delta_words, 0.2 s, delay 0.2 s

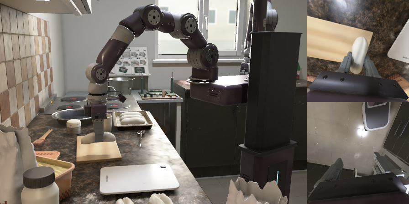R 544 235 1688, 1 100 2, -85 1 -53, 94. L -191 327 1000, -1 100 -1, 27 -1 -96, 37. Base. Camera 407, 0 20 98, 100 0 0

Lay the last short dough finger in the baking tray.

R left 1 L left 1 up 8 tipaway 0 close 1 B500500500
